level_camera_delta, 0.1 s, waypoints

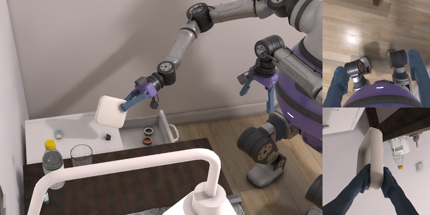R -81 1039 1198, -72 22 -66, 51 -49 -71, 7. L 367 963 1164, 0 100 0, -67 0 75, 100. Camera 1286, 3 65 76, 100 -5 0

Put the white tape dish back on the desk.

R506493495514488519494 L500500500
